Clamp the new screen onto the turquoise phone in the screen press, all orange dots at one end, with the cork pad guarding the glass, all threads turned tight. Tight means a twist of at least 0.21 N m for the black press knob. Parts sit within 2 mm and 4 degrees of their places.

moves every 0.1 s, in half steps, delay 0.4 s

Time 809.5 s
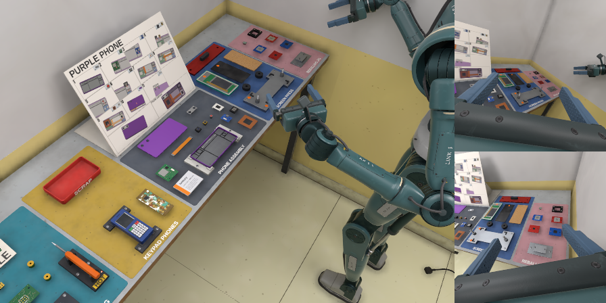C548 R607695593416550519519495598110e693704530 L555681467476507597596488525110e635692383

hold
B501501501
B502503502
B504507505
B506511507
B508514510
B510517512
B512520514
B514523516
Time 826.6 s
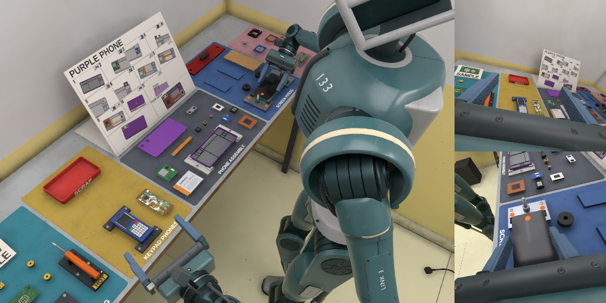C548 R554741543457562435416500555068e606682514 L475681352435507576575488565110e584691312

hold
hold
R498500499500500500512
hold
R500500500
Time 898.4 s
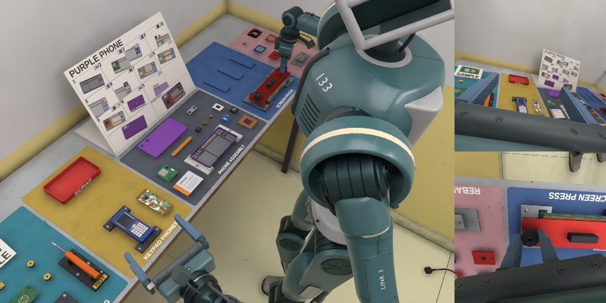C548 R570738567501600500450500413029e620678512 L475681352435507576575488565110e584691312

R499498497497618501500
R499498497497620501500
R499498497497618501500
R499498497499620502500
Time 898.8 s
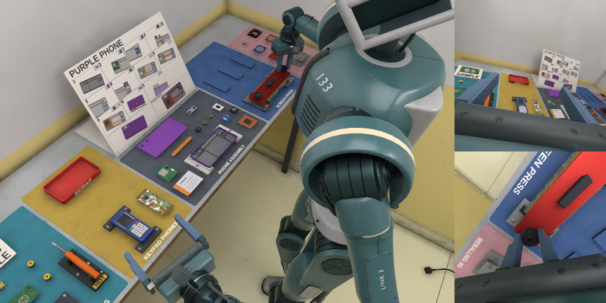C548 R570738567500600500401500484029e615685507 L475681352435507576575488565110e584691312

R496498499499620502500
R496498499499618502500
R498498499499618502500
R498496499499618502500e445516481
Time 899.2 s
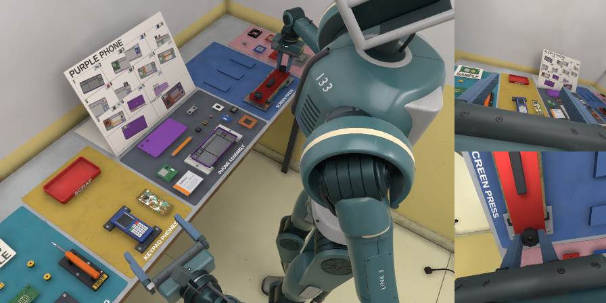C548 R570738567500600500427500568029e605693501 L475681352435507576575488565110e584691312

R498496499499618502500
R498496499500620500500
R497496501502620501500
R498496499502592501500e452502492
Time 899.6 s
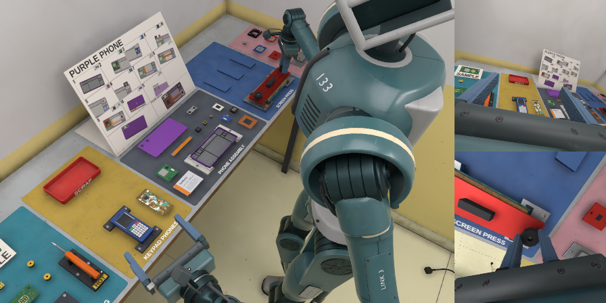C548 R570738567500600501507499600029e593698496 L475681352435507576575488565110e584691312

R498496499500544500500
hold
hold
R500498500500500500500 L500498500
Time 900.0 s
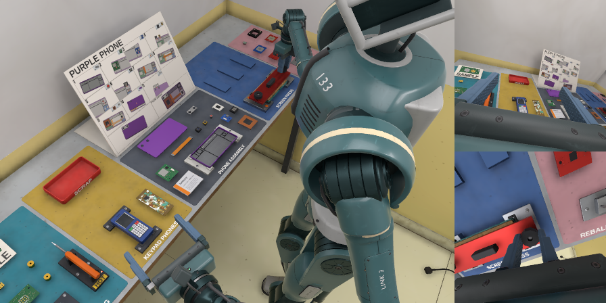C548 R570738566500600501580499560029e580699493 L475681352435507576575488565110e584691312

hold
hold
hold
R500498500500498500514
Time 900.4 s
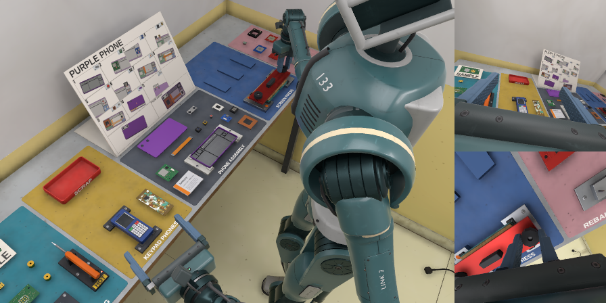C548 R570738566500600501581499558029e579699493 L475681352435507576575488565110e584691312

hold
R500500500
hold
R500500500500496500500 L500500500
R499496502502458501500
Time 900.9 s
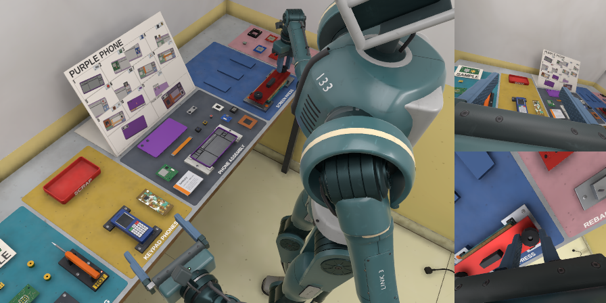C548 R570738566500600501581499558040e579699493 L475681352435507576575488565110e584691312

R499496504502412501500
R499498502500386500500
R500500500500380500500e570490518 L500500500
R500500500499382502500
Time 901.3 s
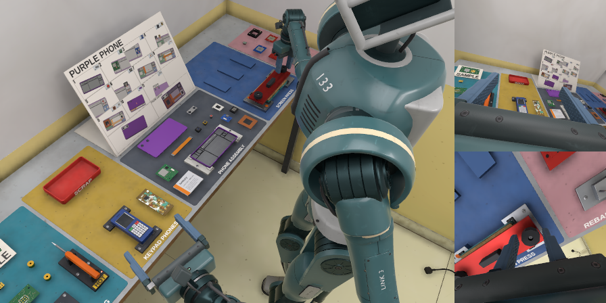C548 R570738566500600501573499568043e581699493 L475681352435507576575488565110e584691312

R500500500499382502500
R498500499499384502500
R501500498500382500500
R500500500502380501500
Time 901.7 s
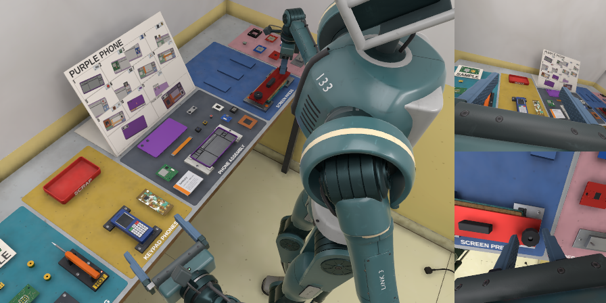C548 R570738567499600500483499599043e595697497 L475681352435507576575488565110e584691312

R500500500499382502500
R500500500499382502500e547462529
R500500500500382500500
R502500501500382500500
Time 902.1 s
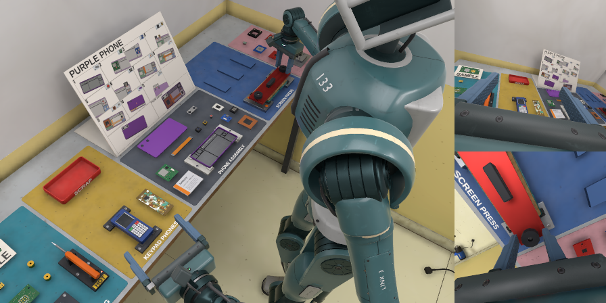C548 R570738566499600500418499558043e606692501 L475681352435507576575488565110e584691312

R502500501499382502500
R500500500499382502500
R500500500500382500500
R500500500500382500500
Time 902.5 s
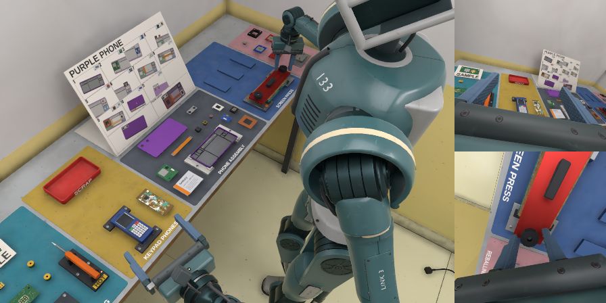C548 R570738567500600499404500472043e616684508 L475681352435507576575488565110e584691312

R500500500499382502500
R500500500499382502500
R500500500501382503500
R500500500502382501500
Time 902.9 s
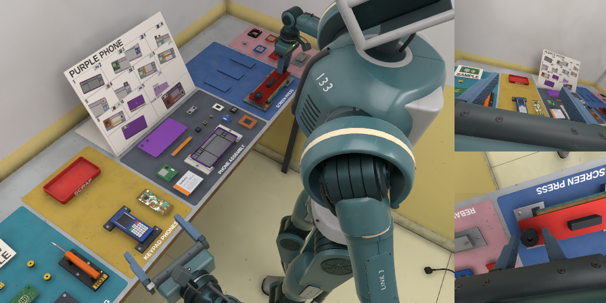C548 R570738567501600499473499404043e621675513 L475681352435507576575488565110e584691312

R502500501500384500500
R502500501500380500500
R499500502499380502500
R497498501499382502500
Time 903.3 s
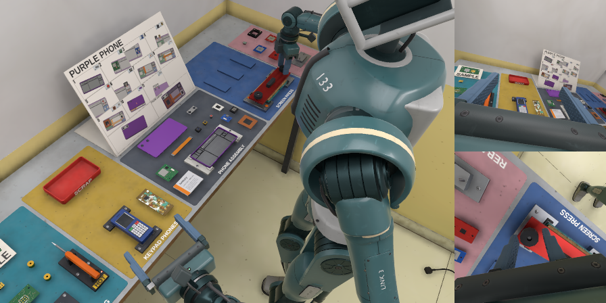C548 R570738567501600500548500412043e624667518 L475681352435507576575488565110e584691312

R500500500500382500500
R500500500500380500500
R500500500499384502500
R500500500499422502500
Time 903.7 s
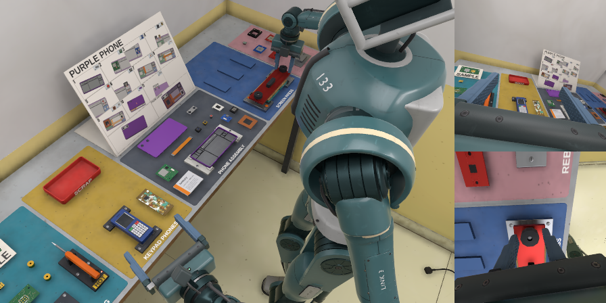C548 R570738567501600501598499482043e625660522 L475681352435507576575488565110e584691312

R500500500500470500500
hold
hold
hold
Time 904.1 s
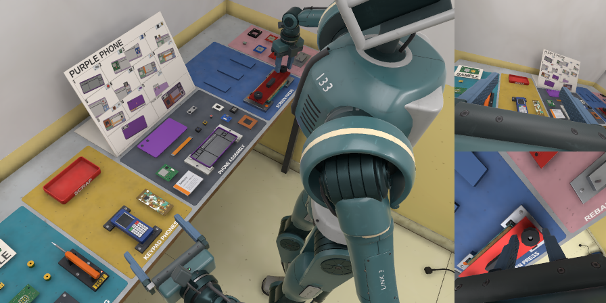C548 R570738567500600501582499557043e625655524 L475681352435507576575488565110e584691312

hold
hold
hold
R500502500500500500477
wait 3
R500500500
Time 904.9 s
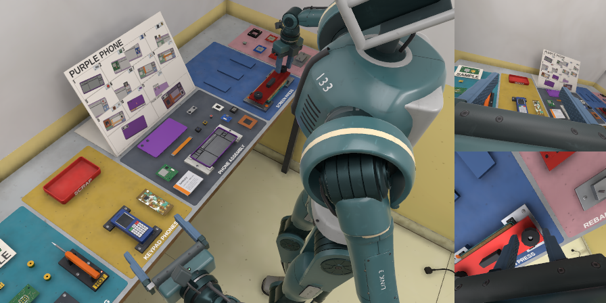C548 R570738567500600501581499559042e625655524 L475681352435507576575488565110e584691312

hold
R500500500500518500500
R500500500500564500500
R500500500500602500500
R500500500500616500500
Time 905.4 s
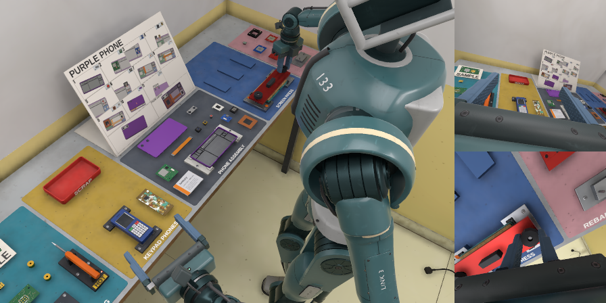C548 R570738567500600501581499559029e625655524 L475681352435507576575488565110e584691312

R500498500500618500500
R500498500501618498500
R500498500501620498500
R501498498501618498500
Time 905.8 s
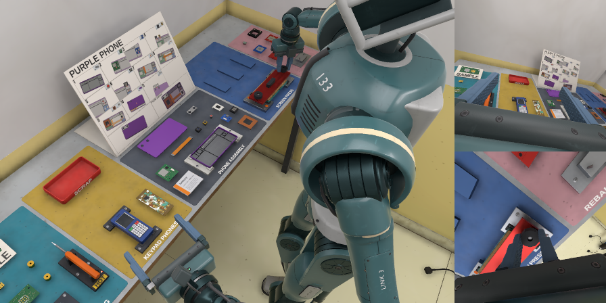C548 R570738567501600501600499509029e625660522 L475681352435507576575488565110e584691312

R501498498499618497500
R501498498499618497500
R501498498499620497500
R501498498498618499500
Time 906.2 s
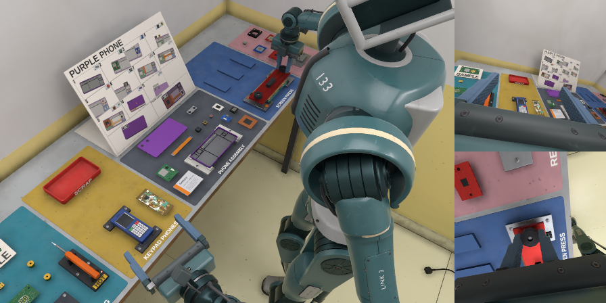C548 R570738567501600500560500420029e624667518 L475681352435507576575488565110e584691312

R501498498498618499500
R501498498498618499500
R499498497498620499500
R499498497498620499500
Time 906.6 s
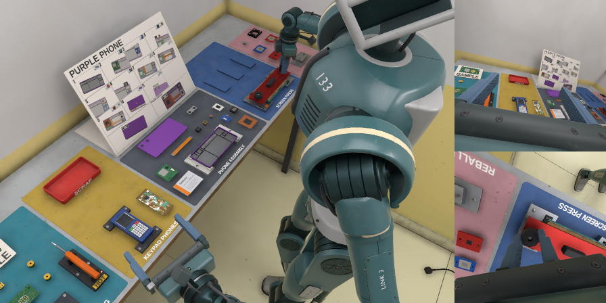C548 R570738567500600500475500403029e622674513 L475681352435507576575488565110e584691312

R499498497497618501500
R499498497497618501500
R499498497497618501500
R499496497499620502500
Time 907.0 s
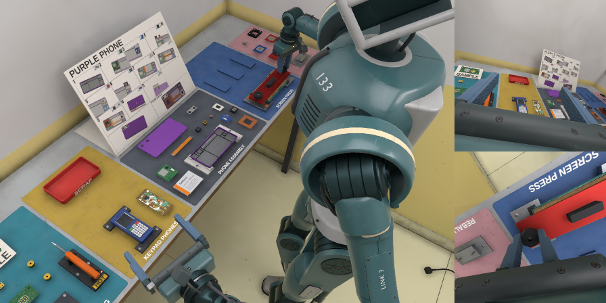C548 R570738567500600500414500449029e617683508 L475681352435507576575488565110e584691312

R497496497499618502500
R497496497499618502500e455528478
R496496499499618502500
R496496499499620502500
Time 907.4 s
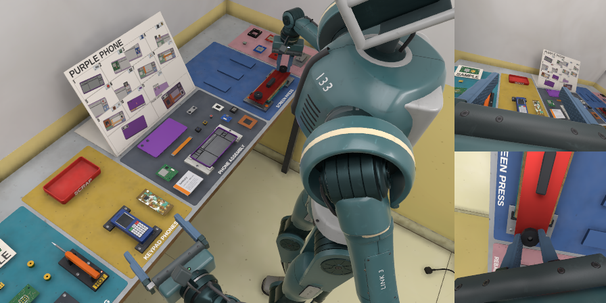C548 R570738567500600500407500536029e608691502 L475681352435507576575488565110e584691312

R498496499499618502500
R498496499499618502500
R498496499500618500500e441510486
R497496501500618500500
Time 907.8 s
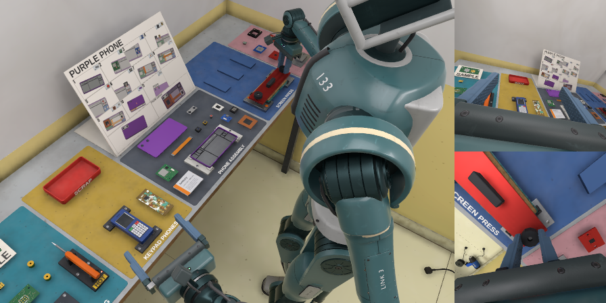C548 R570739567500600500470499595029e597697497 L475681352435507576575488565110e584691312

R497496501500598500500
R497496501500554500500
hold
hold
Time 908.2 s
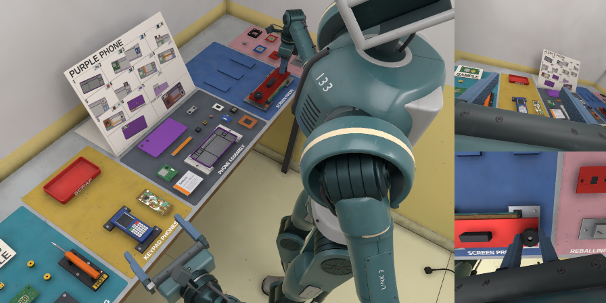C548 R570739566500600501564499577029e584699494 L475681352435507576575488565110e584691312

R497496501502500501514
hold
hold
hold
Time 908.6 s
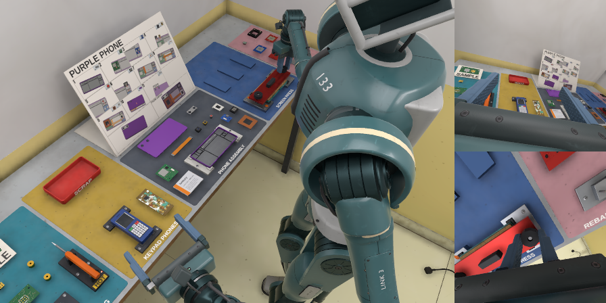C548 R570739566501600501581499559029e580699493 L475681352435507576575488565110e584691312

R502500501500496500500
R502500501500460500500
R500500500500412500500e554498510
R500500500500388500500
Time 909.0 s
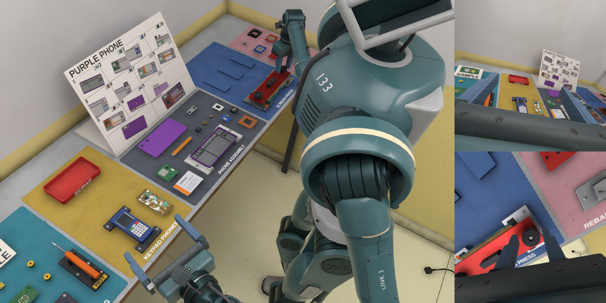C548 R570738566500600502581499559043e579699493 L475681352435507576575488565110e584691312

R500500500500382500500
R500500500499382502500
R500500500499380502500e564480522
R500500500500382500500
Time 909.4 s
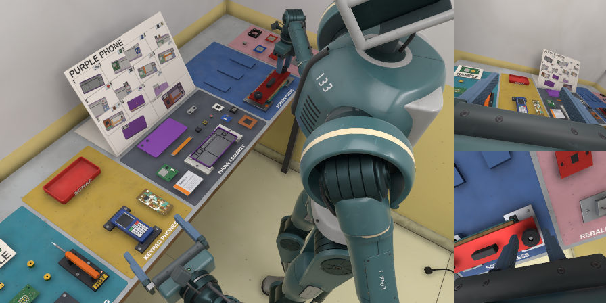C548 R570738567500600502548499588043e589699495 L475681352435507576575488565110e584691312

R501500498500382500500
R501500498499382502500
R500500500499382502500
R500500500500382500500
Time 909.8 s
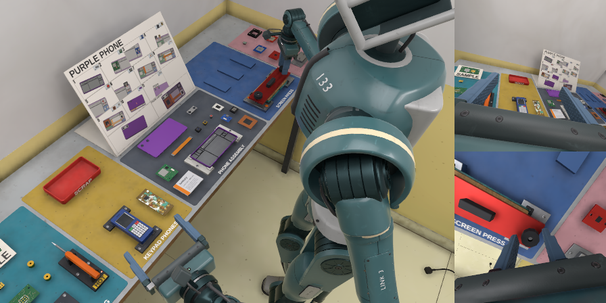C548 R570738567499600500452499588043e602695499 L475681352435507576575488565110e584691312

R500500500500382500500
R500500500499382502500
R500500500499382502500
R500500500500380500500
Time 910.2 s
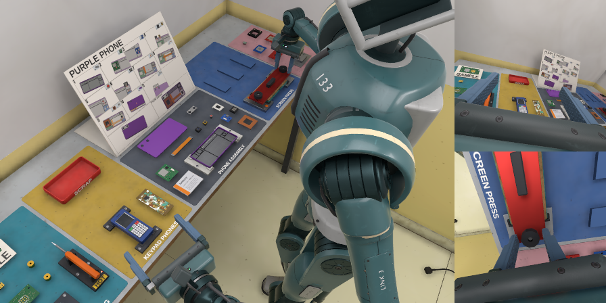C548 R570738567499600499404499528043e612688505 L475681352435507576575488565110e584691312

R502500501500382500500
R502500501499384502500
R500500500499382502500
R500500500499382502500
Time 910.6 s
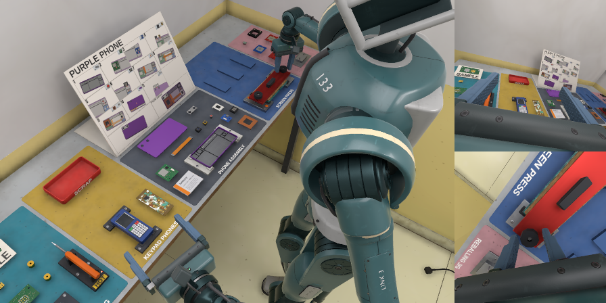C548 R570738567500600499419499442043e619680511 L475681352435507576575488565110e584691312

R500500500499380502500
R500500500502382501500
R500500500502382501500
R502500501500382500500
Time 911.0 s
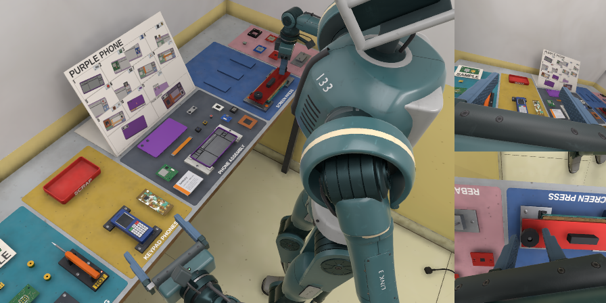C548 R570738567501600499505499400043e623671516 L475681352435507576575488565110e584691312

R499500502499382502500
R499500502499382502500
R500500500500380500500
R500500500500380500500
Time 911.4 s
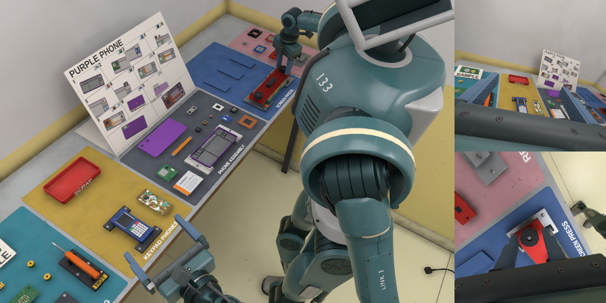C548 R570738567501600501574499433043e625664520 L475681352435507576575488565110e584691312

R500500500499386502500
R500500500499422502500
R500500500500468500500
hold
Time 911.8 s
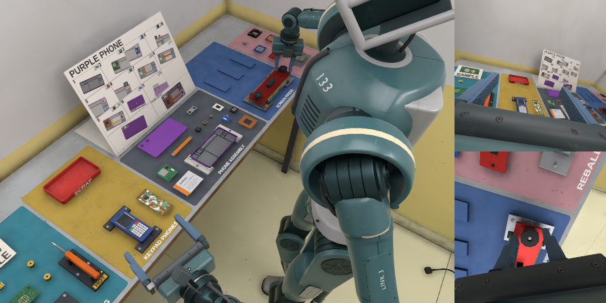C548 R570738567501600501599499517043e625657523 L475681352435507576575488565110e584691312

hold
R500498500500502500477
hold
R500500500
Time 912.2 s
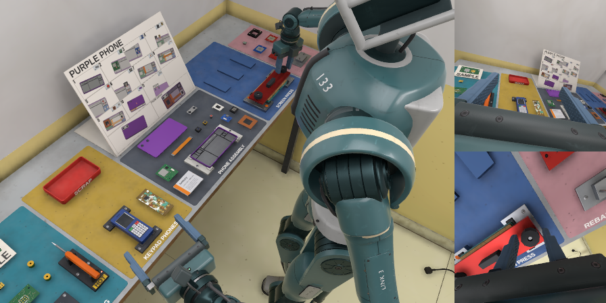C548 R570738567500600501580499559043e625655524 L475681352435507576575488565110e584691312

hold
hold
hold
R500500500500518500500
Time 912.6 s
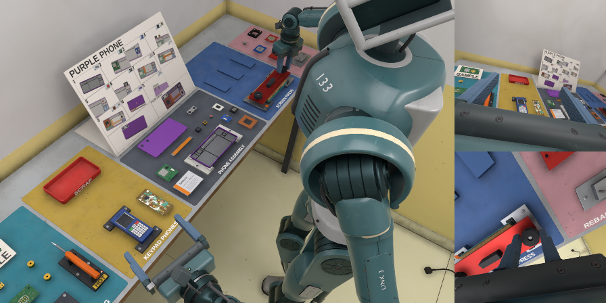C548 R570738567500600501581499559029e625655524 L475681352435507576575488565110e584691312

R500500500500562500500
R500500500500600500500
R500500500500612500500
R500500500500614500500
R500500500501614498500
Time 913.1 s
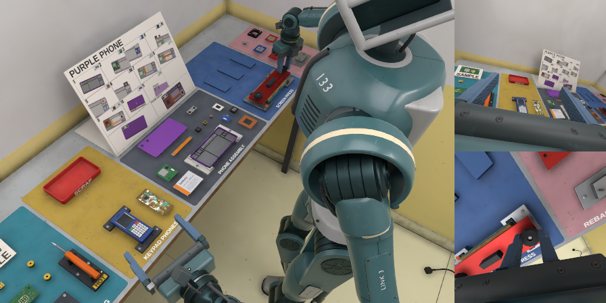C548 R570738567500600501587499549029e625657523 L475681352435507576575488565110e584691312

R500500500501616498500
R502500501501616498500e494524487
R503500499499618497500
R503500499499616497500
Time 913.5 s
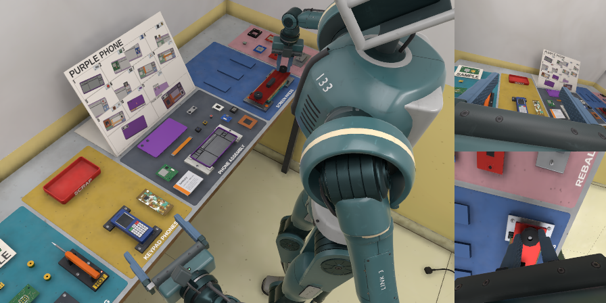C548 R570738567501600501594500467029e625663520 L475681352435507576575488565110e584691312

R501500498499616497500
R501500498498616499500
R501500498498618499500
R501500496498614499500
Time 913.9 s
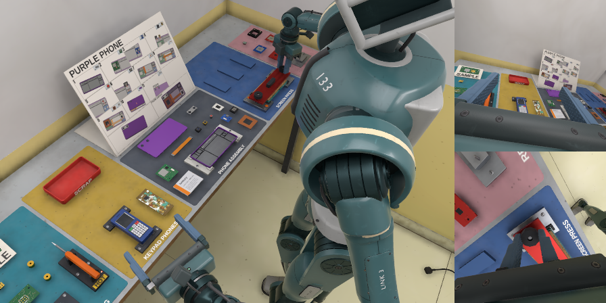C548 R570738567501600500525500403029e623669517 L475681352435507576575488565110e584691312

R501500496498616499500
R501500496498614499500
R499500496497616501500
R499500496497614501500
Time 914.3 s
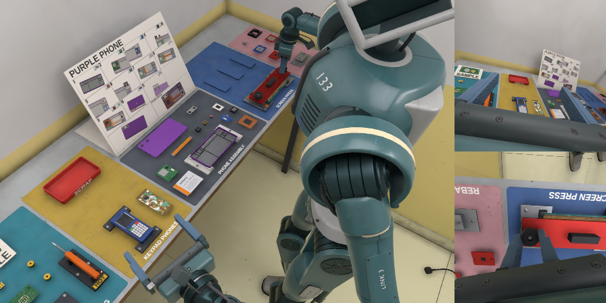C548 R570738567500600500441500419029e620677512 L475681352435507576575488565110e584691312

R499500496497616501500
R499500497497616501500
R497498497497616501500
R497498497499616502500
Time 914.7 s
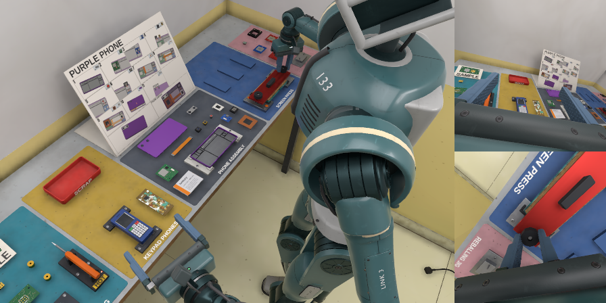C548 R570739567500600500400500492029e615685507 L475681352435507576575488565110e584691312

R497498497499616502500
R496498499499616502500e452526479
R496498499499614502500
R496498499499616502500
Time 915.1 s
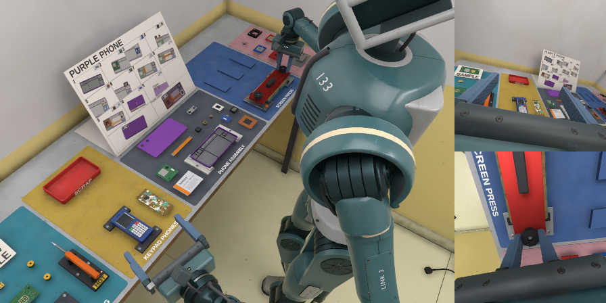C548 R570739567500600500423500564029e606692501 L475681352435507576575488565110e584691312

R496498499501612503500
R496498499501598503500
R496498501501580503500e459506490
R497498501502560501500
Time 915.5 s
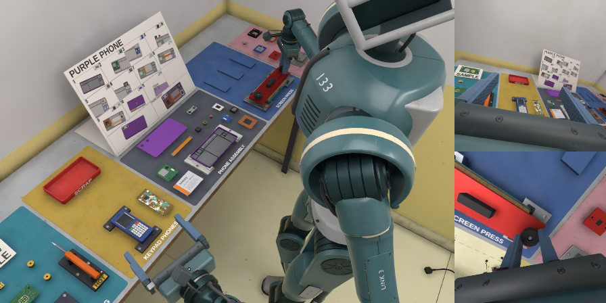C548 R570739567500600501499499600029e594698496 L475681352435507576575488565110e584691312

R497498501502544501500
R497498501502532501500
R497498501502524501500
R497498501502520501500
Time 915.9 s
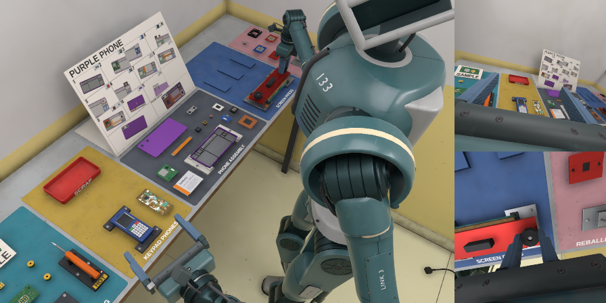C548 R570739566500600501563499578029e585699494 L475681352435507576575488565110e584691312

R497498501500514500500
hold
hold
R497498501502502501526
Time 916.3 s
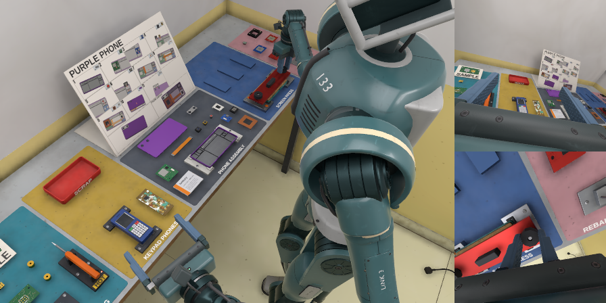C548 R570739566500600501579499561029e581699493 L475681352435507576575488565110e584691312

hold
hold
hold
hold
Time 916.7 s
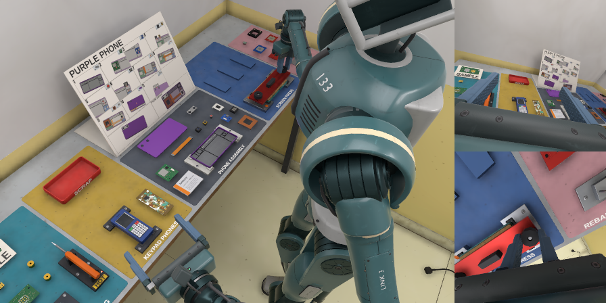C548 R570739566501600501581499559029e581699493 L475681352435507576575488565110e584691312

hold
R500492500
R500472500502498501500
R502452501510490497500
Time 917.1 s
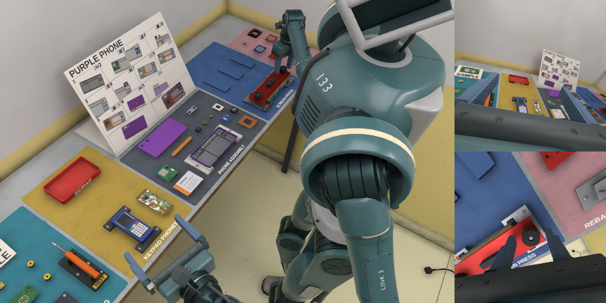C548 R570739566500600501581499558055e580699493 L475681352435507576575488565110e584691312

R503442503526474492500e529510478
R503438503543460487500e548516460
R504438501550454486500e557518446
R503440499551450486500e563514440
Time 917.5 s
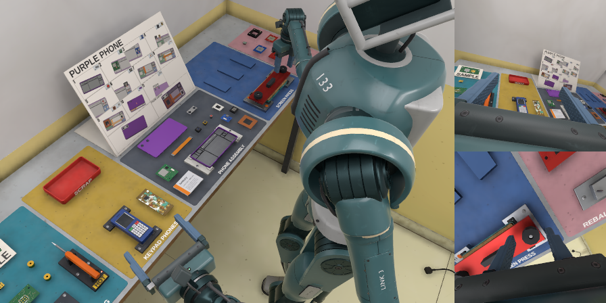C548 R570733567501600505579496561055e581699493 L475681352435507576575488565110e584691312

R499442496554448485500e573508437
R498440493554450485500e578502434
R499440491551452486500e577494436
R498448493544458488500e570488444
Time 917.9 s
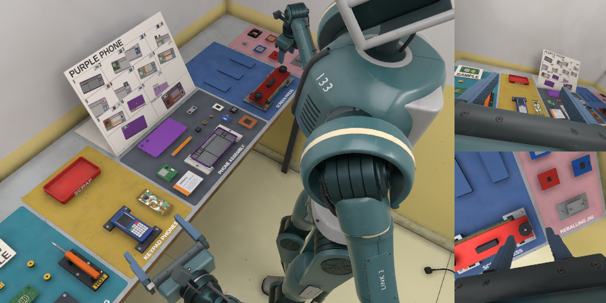C548 R570721567504593535558469575055e593703482 L475681352435507576575488565110e584691312

R498464495532470492500e554486460
R499478496519482494500
R501490498510492497500
R500498500
